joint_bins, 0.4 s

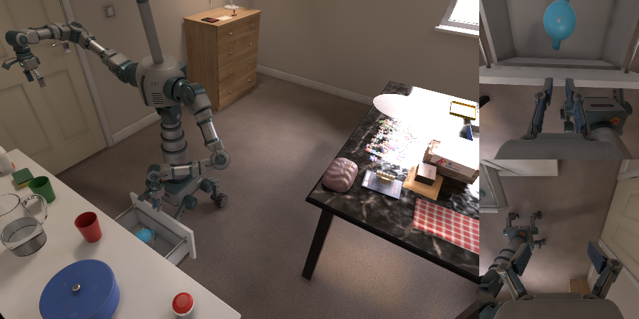R joints 0 118 20 97 119 -97 16, 409 -474 1071, 0 0 -100, 0 -100 0, 96. L joints 22 43 -46 112 33 -84 46, 392 228 577, 14 1 -99, -4 -100 -1, 23. Torso joints 250. Base. Camera 1021 1101 1735, -66 -40 -64, -54 84 3

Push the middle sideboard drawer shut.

127 128 128 127 128 128 128 255 85 142 121 147 81 164 152 15 128 128 128 128
